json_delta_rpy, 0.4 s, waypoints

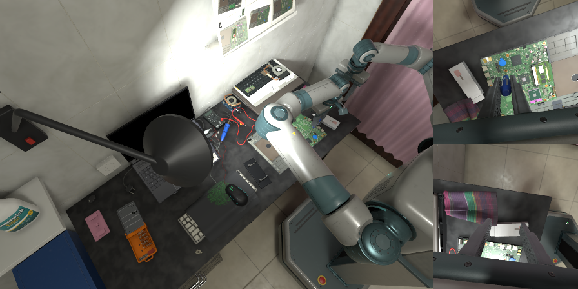R 497 -347 148, 0 0 -100, -100 1 0, 60. L 472 -159 116, -1 0 -100, 17 98 0, 19. Base. Camera 252 577 1131, 39 -27 -88, -65 -76 -5

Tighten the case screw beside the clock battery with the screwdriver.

{"right": {"position": {"x": 0.0, "y": 0.1, "z": -0.3}}, "left": {"position": {"x": 0.7, "y": -2.2, "z": 0.1}, "rotation": {"roll": -0.3, "pitch": -0.8, "yaw": 58.4}, "grip": 0.00}}
